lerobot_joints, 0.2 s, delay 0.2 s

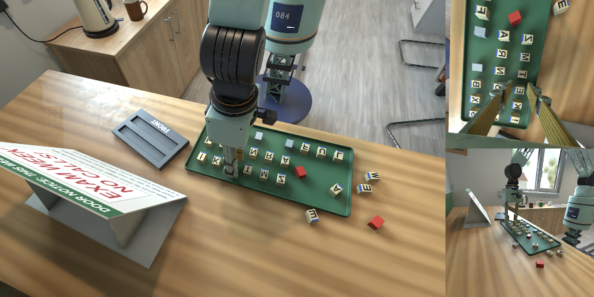R joints 0 55 93 0 31 -90, 873 4 40, 0 0 -100, 100 1 0, 44. Torso joints 155. Camera 1179 107 592, -51 -23 -83, -33 94 -5
{"j1.pos": -0.3, "j2.pos": 55.3, "j3.pos": 93.4, "j4.pos": -0.2, "j5.pos": 31.3, "j6.pos": -90.3, "grip.pos": 25, "t1.pos": 155.5}

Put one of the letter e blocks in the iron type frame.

{"j1.pos": -0.3, "j2.pos": 55.3, "j3.pos": 93.3, "j4.pos": -0.2, "j5.pos": 31.4, "j6.pos": -90.3, "grip.pos": 10, "t1.pos": 155.5}
